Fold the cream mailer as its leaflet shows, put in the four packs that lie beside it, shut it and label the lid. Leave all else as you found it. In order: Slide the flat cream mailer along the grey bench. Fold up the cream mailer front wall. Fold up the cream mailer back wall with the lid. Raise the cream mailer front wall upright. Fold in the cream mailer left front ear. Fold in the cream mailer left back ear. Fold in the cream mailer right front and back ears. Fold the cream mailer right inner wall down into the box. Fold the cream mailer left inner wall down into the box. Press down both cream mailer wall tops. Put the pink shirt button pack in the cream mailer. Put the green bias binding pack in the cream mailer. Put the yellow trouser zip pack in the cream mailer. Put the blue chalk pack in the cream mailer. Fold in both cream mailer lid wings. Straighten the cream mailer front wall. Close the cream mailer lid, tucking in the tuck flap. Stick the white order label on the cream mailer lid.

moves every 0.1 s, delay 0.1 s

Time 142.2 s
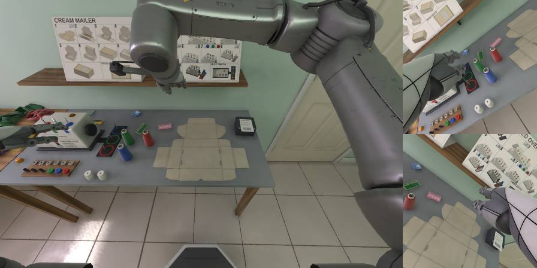C546 R476570348500600500500500600040t530604602i529655606m505664611r481654608e563519332 L387588309500600500500500400039t530395601i529345604m505334610r481344605e382482217 E500546

R500500497499500501500
R498502494497500504500i500502497
R494506489493501508500i500503497e504507502
R490508483489502513500e507509502
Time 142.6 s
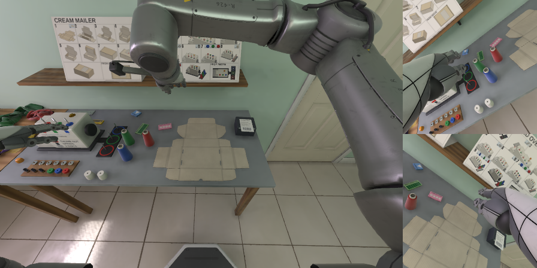C546 R476571348498600498500502600039t530605601i528652608m505666610r481656605e564520332 L387588309500600500500500400039t530395601i529345604m505334610r481344605e382482217 E500546

R486508476484504518500e510513503
R482507470479505522500i501501498e514519504
R480502465473508526500e518523504
R478495461467511529500i500499500e520525503
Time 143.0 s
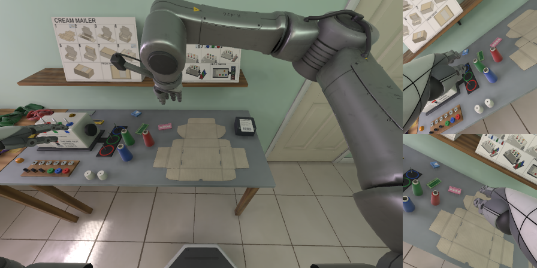C546 R468575338475594477502524597040t530605601i529655604m505666610r481656605e568525333 L387588309500600500500500400039t530395601i529345604m505334610r481344605e382482217 E500546

R477484461461515532500i500499501e523528502
R478472464455519533500e525532501
R481459472449523534500e527537500
R487447486443527534500e529538497
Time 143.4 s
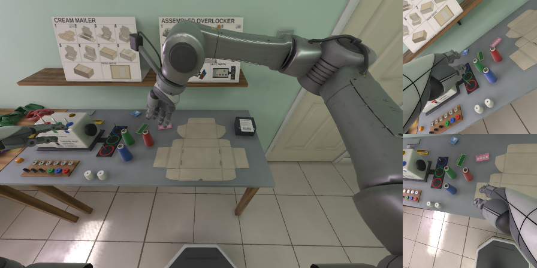C546 R455565319428544446498577564040t530605601i529655605m505666610r481656605e579539334 L387588309500600500500500400039t530395601i529345604m505334610r481344605e382482217 E500546

R495440504437529532500e532541496
R506438525431531531500e532545492
R518442548426532530500e533544489
R531457568422532529500e532546486
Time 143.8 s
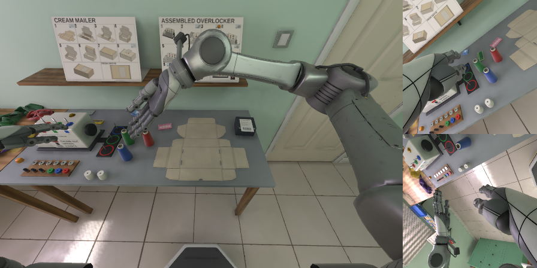C546 R453538325408467481469594486040t530605601i529655605m505666610r481656605e592553331 L387588309500600500500500400039t530395601i529345604m505334610r481344605e382482217 E500546

R543477584420532528500e532546483
R554502592420532527500
R564529592420532527500
R571554585422533527500
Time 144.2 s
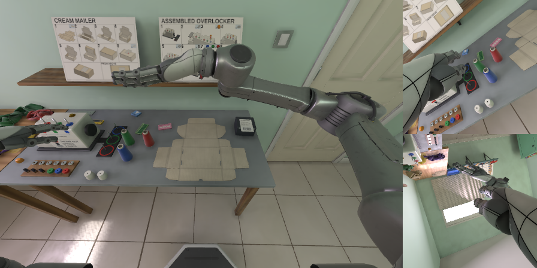C546 R468529359430460559429533438040t530605601i529655605m505666610r481656605e602564326 L387588309500600500500500400039t530395601i529345604m505334610r481344605e382482217 E500546

R575575572424534526500e527538474
R575591553428534524500e523535474
R574602532432535521500e522532473
R571604512438535517500e520526474
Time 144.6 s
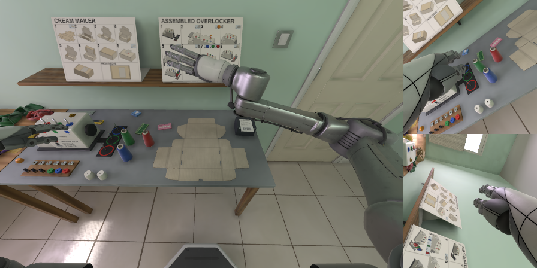C546 R503567393474543586414449500040t530605601i529655605m505666610r481656605e615581313 L387588309500600500500500400039t530395601i529345604m505334610r481344605e382482217 E500546

R566602497444534512500e517521477
R561595487451532505500e513518480
R554586478458528500500e509514484
R548574472463524497500e507511487
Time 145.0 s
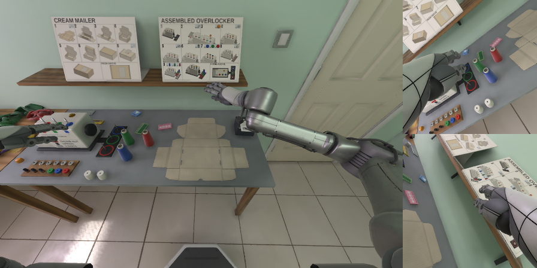C546 R527605391493589545435462566040t530605601i529655605m505666610r481656605e621588305 L386588309500600500500500400039t530395601i529345604m505334610r481344605e382482217 E500546

R541561469468520496500e505510489
R533548469473516496500e504508491
R526537472479512496500e502505494
R519526478484509496500e501504496
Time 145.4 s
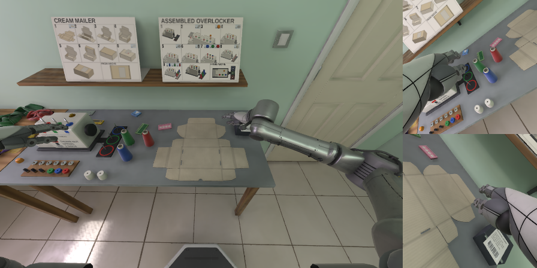C546 R545633377503600500458501591040t530605601i529655605m505666610r481656605e624593299 L386588309500600500500500400039t530395601i529345604m505334610r481344605e382482217 E500546

R512515485490506497500
R505506492495503499500
hold
hold
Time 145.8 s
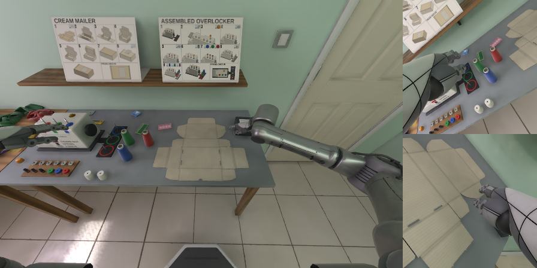C546 R550641370505599484467517593040t530605601i529655605m505666610r481656605e624594298 L386588309500600500500500400039t530395601i529345604m505334610r481344605e381482217 E500546

hold
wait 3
R501498498
hold
R501499499
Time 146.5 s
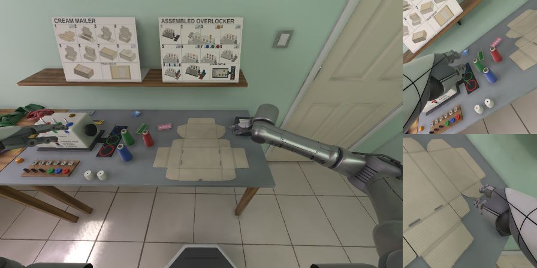C546 R551641370506598484467517593040t530605601i529655605m505666610r481656605e625594298 L386588309500600500500500400039t530395601i529345604m505334610r481344605e381482217 E500546

hold
hold
L501500500
R500499499 L501501503501500499500
L502503508503500498500
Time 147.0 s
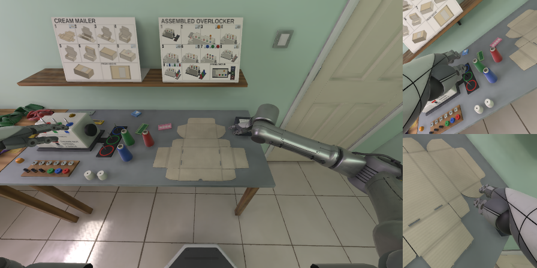C546 R551641370506598484467517593040t530605601i529655605m505666610r481656605e624594298 L387588309501600500500500400039t530395601i529345604m505334610r481344605e381482218 E500546

L503506513504501497500
L503508518505501497500
L503509524507501497500
L503509529508501497500e470530515
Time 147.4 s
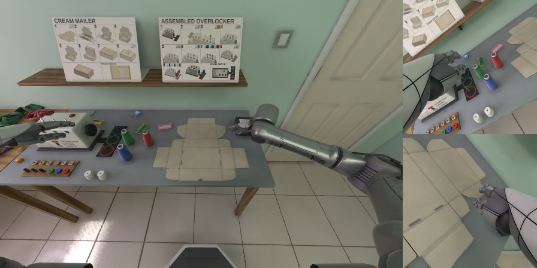C546 R551641370506598484467517593040t530605601i529655605m505666610r481656605e625594298 L388591316504600506499506400039t530395601i529345604m505334610r481344605e375487220 E500546

L503510534509501498500e468536518
L503512537510500499500e467541522
L504513541510499499500e466547526
L506516543509499500500e468551530
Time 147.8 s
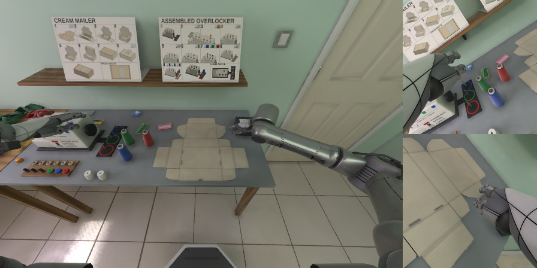C546 R551641370506598484467517593040t530605601i529655605m505666610r481656605e625594298 L389597334508598519499520402039t530395601i529345604m505334610r481344605e359506230 E500546

L508520543507498500500e471557534
L512524542505498500500
L517527540503498500500
L522531537501498501500
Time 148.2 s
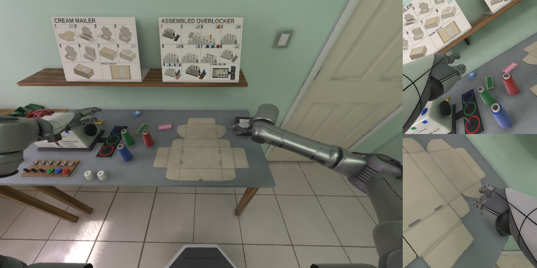C546 R551641370506598484467517593040t530605601i529655605m505666610r481656605e625594298 L393605350509596525501525403039t530395601i529345604m505334610r481344605e351523240 E500546

L529533534498499501500
L535534530496501502500e501564547
L539534526494502503500e508563546
L542533523493503504500e515562547
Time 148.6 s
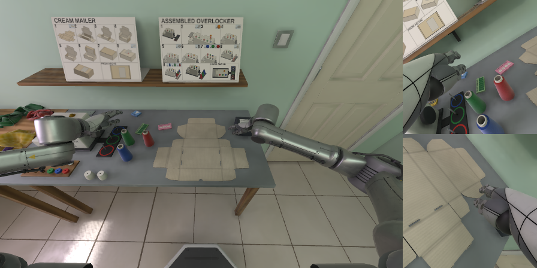C546 R551641370506598484467517593040t530605601i529655605m505666610r481656605e625594297 L404620364508598521501521402039t530395601i529345604m505334610r481344605e348549258 E500546

L543529520491505505500e521555547
L545525517490508505500e525551544
L546521512490509505500e529546541
L546519507490510505500e531541537
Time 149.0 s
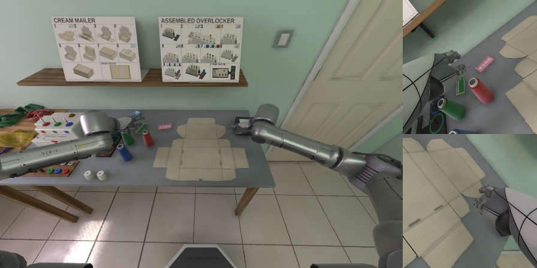C546 R551640370506598484467517593040t530605601i529655605m505666610r481656605e625594297 L424633372502600504490504401039t530395601i529345604m505334610r481344605e358576280 E500546

L545515503490511504500e532534534
L543512500491511503500e530529529
L539509497492511503500e528524525
L533507496493510502500e525519521
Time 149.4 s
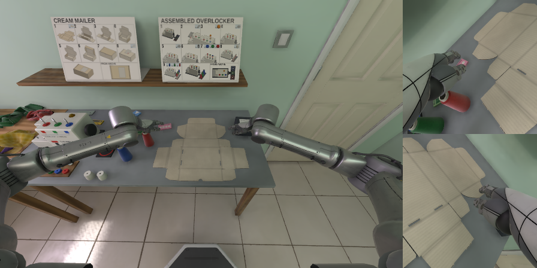C546 R550641370506598484467517593040t530605601i529655605m505666610r481656605e625594297 L441639372497599490475490404039t530395601i529345604m505334610r481344605e370589292 E500546

L527504496494508501500e521515516
L520502496496506501500e517511512
L513501497498504501500e511506508
L506500498e506503504
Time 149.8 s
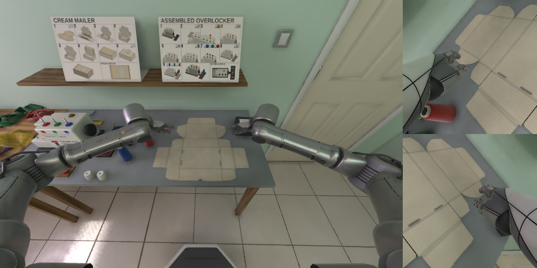C546 R550641370506598484467517593040t530605601i529655605m505666610r481656605e624594297 L450641371494599484466483407039t530395601i529345604m505334610r481344605e377593297 E500546

hold
L500499499500500500500
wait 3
L499498498
hold
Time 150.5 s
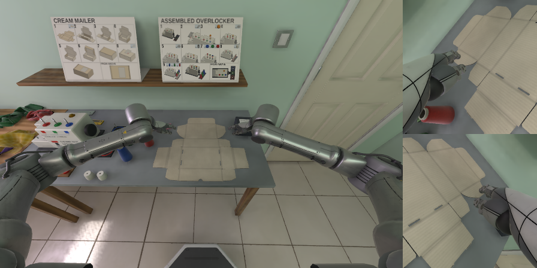C546 R550641370505598484467517593040t530605601i529655605m505666610r481656605e625594297 L451641371494598484466483408039t530395601i529345604m505334610r481344605e377594298 E500546

L499498498
hold
hold
R501500499498500499500 L500500499498500500500
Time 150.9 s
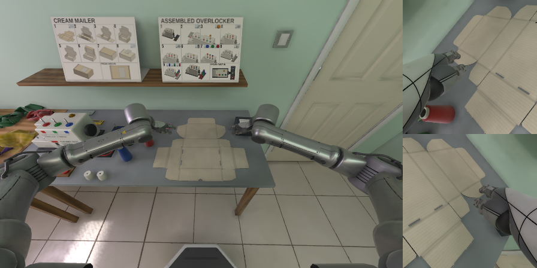C546 R550641370505598484467517593040t530605601i529655605m505666610r481656605e625594297 L450641370494598484466483408039t530395601i529345604m505334610r481344605e377593297 E500546

R505503499490500496500 L495503499490500503500
R510506499481499493500 L490506499481500507500
R512509499476499492500 L488509499476500509500
R512511499477500492500 L489511499477500509500
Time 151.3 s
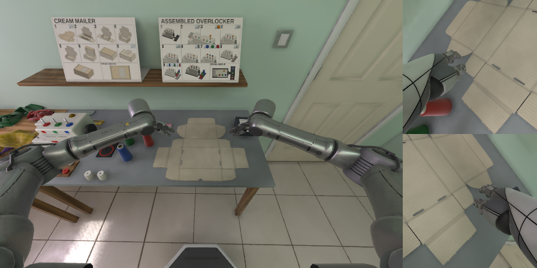C546 R554643369512593466468536588040t530605601i529655605m505666610r481656605e622591302 L447643369488593466468464413039t530395601i529345604m505334610r481343605e379590302 E500546

R509519498482500493500 L491519498482500507500
R506524497488500495500 L494524498488500505500
R503517497 L497517497
R501506498499500499500 L499505498499500501500
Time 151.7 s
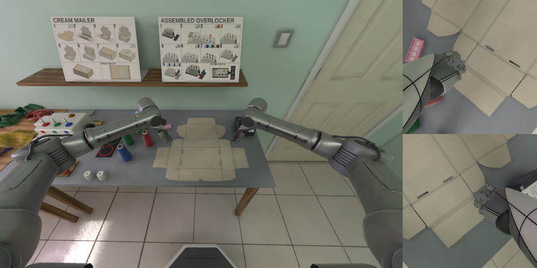C546 R557651367520581444473559576040t530605601i529655605m505666610r481656605e614590309 L444651367480581444472441424039t530395601i529345604m505334610r481343605e388590309 E500546

hold
L500499499
hold
hold
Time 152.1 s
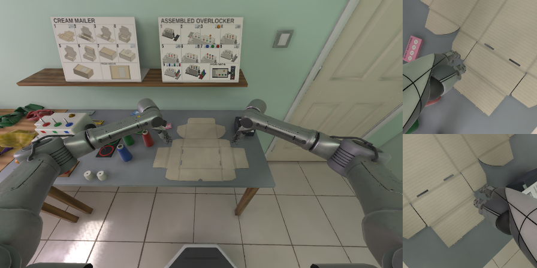C546 R558652367520581444473559576040t530605601i529655605m505666610r481656605e614590309 L444651368480581445472441424039t530395601i529345604m505334610r481343605e388590310 E500546

hold
L500499500
hold
hold
hold
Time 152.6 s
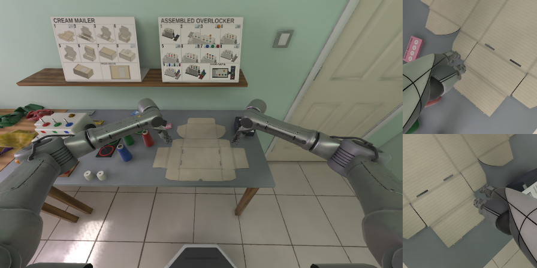C546 R558652367520581445473559576040t530605601i529655605m505666610r481656605e614590309 L444651368480581445472441424039t530395601i529345604m505334610r481343605e388590310 E500546

R497516498 L499517497
R495531495 L499532494
R492526487 L503526487
R489509480 L508509480
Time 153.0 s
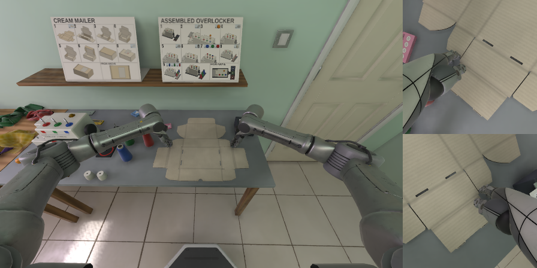C546 R556659366520581444473559576040t530605601i529655605m504667609r481656605e612593309 L443659367480581445472441424040t530395601i529345604m504334609r481344605e389593309 E500546

R492503471 L507503471
R496501466m503497503 L504501465m502503504
R498501462498499500500m503497504 L501501461
R499501460m504496505 L500501459m503504505
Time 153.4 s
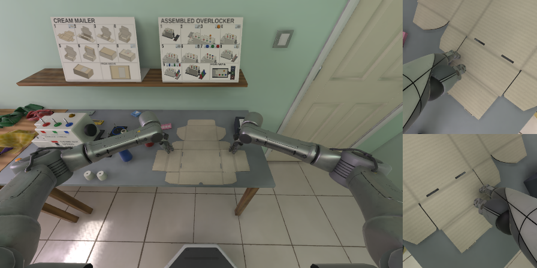C546 R553660353520582446473557577041t530605601i529655605m502668607r481656605e617597302 L446660354480582446472443423041t530395601i529345604m503331606r481343605e383596301 E500546

R499501458m504495506 L500501459m504505506
R500501458m504495506 L500501459m504506507
R500501464m504495506e511500488 L499500463497501500500m504506507
R500499470m504495506 L499498471497502500500m504506507
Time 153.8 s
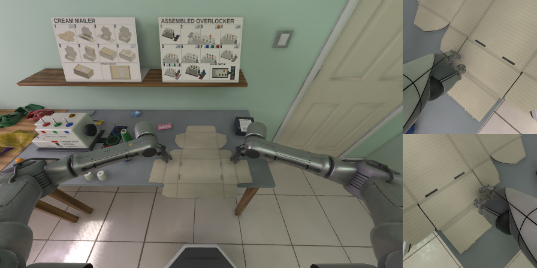C546 R553660339520582447473557578040t530605601i529655605m504667608r481656605e622599296 L446660340480582447472443423040t530395601i529345604m504333608r481344605e378598295 E500546

R503489474500498501500m504495506 L497489490498506499500
R506480473504496504500m503495505 L496479507500513498500
R508485462511492507500m500499500 L496478516503523495500m501500500
R508499451517490510500m498503497 L496484518506532493500m498497497
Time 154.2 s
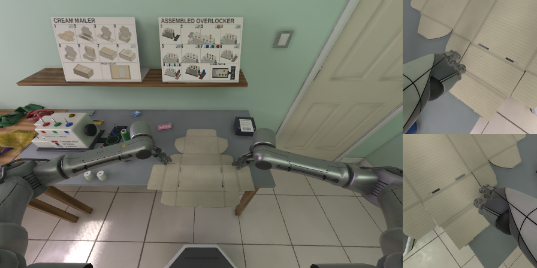C546 R555655328519586452468551579037t530605601i529655605m508662615r481656605e630596289 L445655338475583450461445427037t530395601i529345604m507338614r481343605e374595293 E500546

R509520457520488512500m497504496 L498491521507537493500m498496496
R511538469521488512500 L501495524507537493500
R513549466522488512500 L506499529507537492500
R509548452522488512500 L511501533506537491500
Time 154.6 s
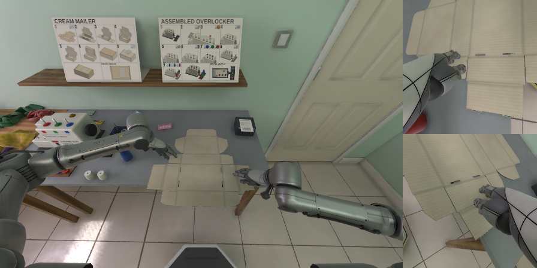C546 R559669313507599486446516583039t530605601i529655605m505665610r481656605e643600253 L444652351464591478419458458039t530395601i529345604m505334610r481343605e374589297 E500546

R496538436521489513500 L518505535504538492500
R481527428519491514500 L526510537503538492500
R468512430518492515500 L534513539502538492500
R460503439518493515500 L536513537501536492500
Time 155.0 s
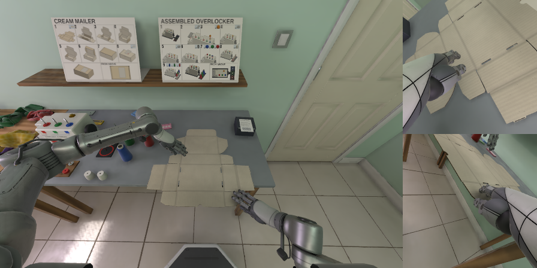C546 R554680291490599511436486575040t530605601i529655605m504666610r481656605e641605221 L453656366469595498405469500039t530395601i529345604m505334610r481344605e382589306 E500546

R458510457516494514500 L524508524501523495500
R459526475513496512500
R460542490511498510500
R463548499509500509500
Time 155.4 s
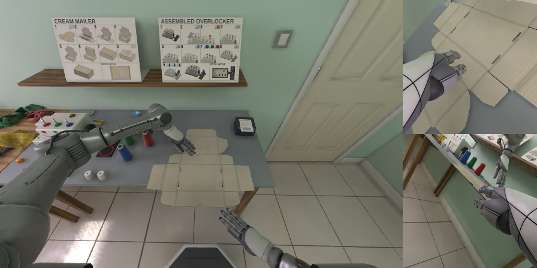C546 R536686276471591530436458564040t530605601i529655605m504666610r481656605e619614186 L461659374475597506407474526039t530395601i529345604m505334610r481344605e396590316 E500546

R477533501
R491513501501500502500 L501500500500500500500
hold
L501499499
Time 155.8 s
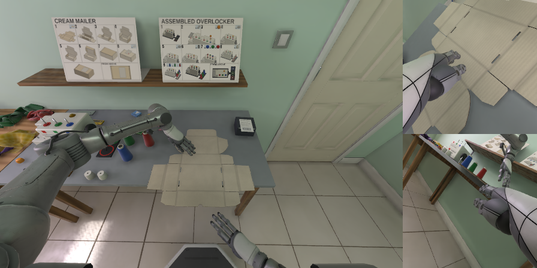C546 R528697277465587536439450561040t530605601i529655605m504666610r481656605e600625181 L462659375475597507407474526039t530395601i529345604m505334610r481344605e396590316 E500546

hold
R500499499
L498499499
L498499498
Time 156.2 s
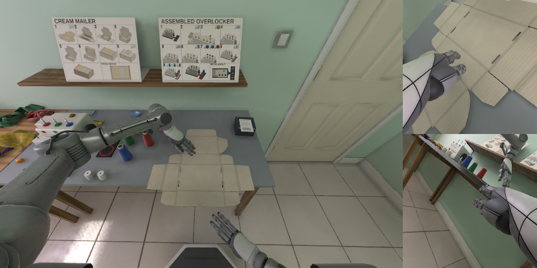C546 R528697277465587535439450561040t530605601i529655605m504666610r481656605e600625181 L461659375475597507407474526039t530395601i529345604m505334610r481343605e396590316 E500546

hold
hold
hold
R495501511 L500512499
R491502523 L500525498
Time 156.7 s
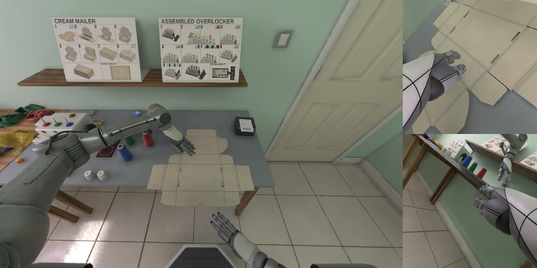C546 R528697277465587535439450561040t530605601i529655605m504666610r481656605e600625181 L461659374475597507407474526039t530395601i529345604m505334610r481344605e395590315 E500546

R488503530 L500532498
R489500528 L501528499
R495482521501498500500 L501518498
R501462514501495501500 Lm499500500
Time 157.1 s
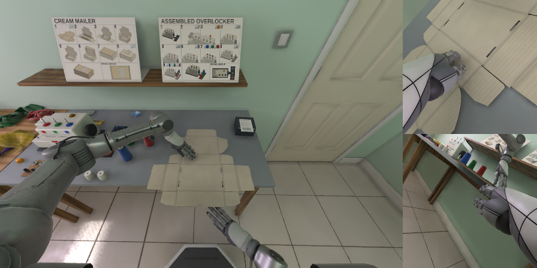C546 R524698288465587535439450562040t530605601i529655605m504666610r481656605e600631191 L461670374475597506407475526041t530395601i529345604m506332607r481344605e399596314 E500546

R505451515501492501500 Lm499503504
R506448521501491501500
R506449529501490502500 Lm501505506
R506452535501490502500 Li500500501m501506507
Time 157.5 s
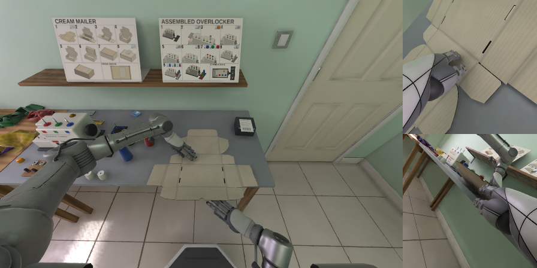C546 R524680296461586533434449555040t530605601i529655605m504666610r482656606e619626208 L461671374478597506406477526042t530395601i529345604m504329604r481343605e398597314 E500546

R505456539499493499500r499501499 Lm501507508
R504459540497496497500r498502498 Lm501508509
R503460541495500494500r497502498 Li500499499
R503461542494503491500r497503497 Li500500499m502508509
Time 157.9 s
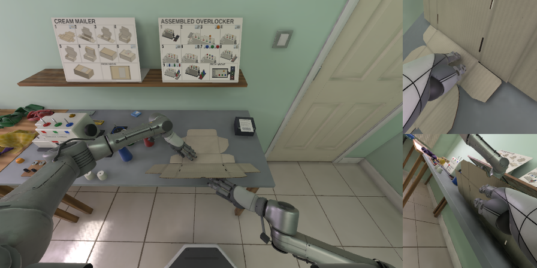C546 R526662310459587528428451548040t530605601i529655605m504666610r483655607e636614238 L461671374479597506406478526042t530395601i529345605m504330604r481344605e398597313 E500546

R502465543493504490500 Li500499499m502508509
R502471545492505490500r496502497 Lm502509510
R501478547493504491500r496502497e495459566 Li500501500m503510511
R501486541495503493500r496502497e493468550 Li500500499m503511512
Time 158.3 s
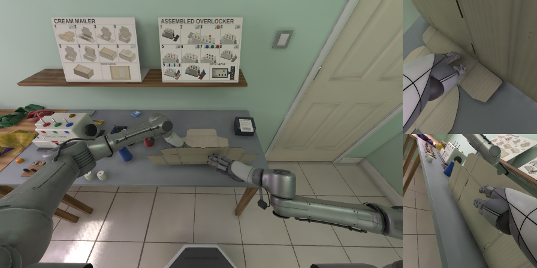C546 R528649328473594520425466556039t530605601i529655605m504666610r482657605e640597269 L462671374478597506406478525042t530395601i529344603m504330604r481343605e398597313 E500546

R505497506500501499500r497501498e502492505 Li500501500m503511512
R509508466505498506500 Lm503511513
R514521445508496511500r499499501 Li500501501m502512514
R518532443509495512500e509536409
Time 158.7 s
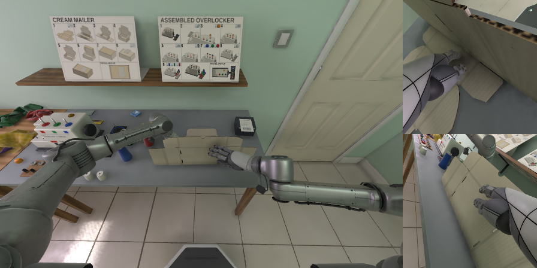C546 R530647331475595519424469557039t530605601i529655605m504666610r479658603e641592272 L462671373479598506406478526041t530395601i529345604m505331605r481344605e398596312 E500546

R522541446509496512500e499536400 Lm503512514
R525546449508497511500r500499501 L496504499m503513515
R520537462504498507500r501499501 Lm503515516
R510518481 Lm503516516
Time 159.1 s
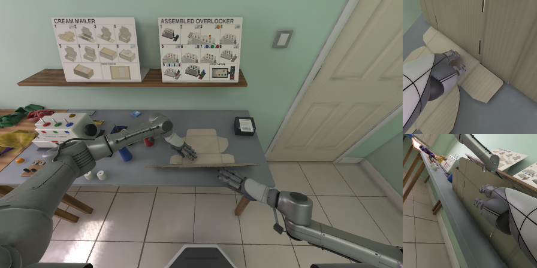C546 R538661311458586529428449548039t530605601i529655605m504666610r479657604e641607233 L462671374479597506406478525041t530395601i529345604m504332607r481344605e398597313 E500546

Rr501500500
R499501499
Lm503514514
hold
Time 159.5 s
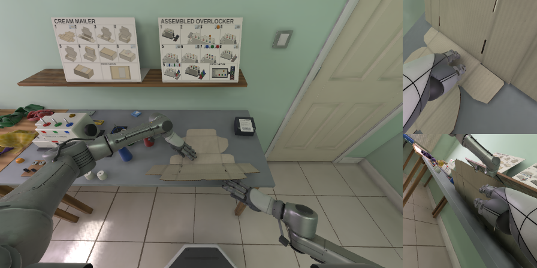C546 R541666307456585529429447547039t530605601i529655605m504665610r480656605e638610224 L462671374479598506406478525040t530395601i529345604m505333609r481343605e398597313 E500546

Lm502515514
R499500498
Lm502515515
R498499499 Lm502516515
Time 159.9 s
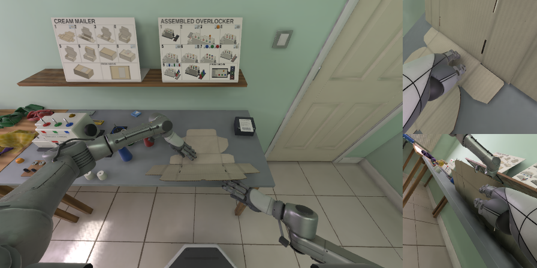C546 R541666306456585529429447547039t530605601i529655605m504665610r481656605e638609224 L462670374479598506406478525040t530395601i529345604m505333609r481343605e398597313 E500546

hold
hold
R526495497499498497500 L501480489501492512500m502516516e495486505
R552490494497497495500 L508457479502483518500
